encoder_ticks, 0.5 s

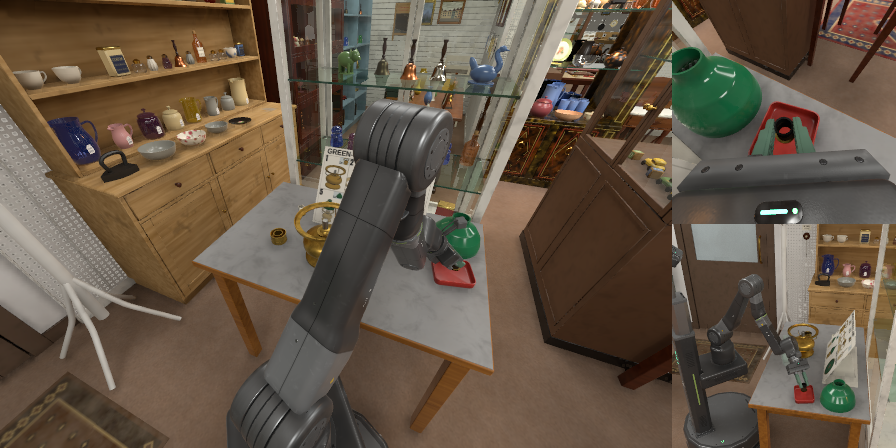R joints 61 44 102 -107 26 -46, 283 -571 72, -9 -73 -67, -99 12 0, 25. Torso joints 330. Camera -89 -33 643, 73 -28 -62, -36 -93 0
2747,2545,3214,835,2348,1524,25,330

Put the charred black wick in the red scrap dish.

2759,2586,3214,745,2357,1614,14,330
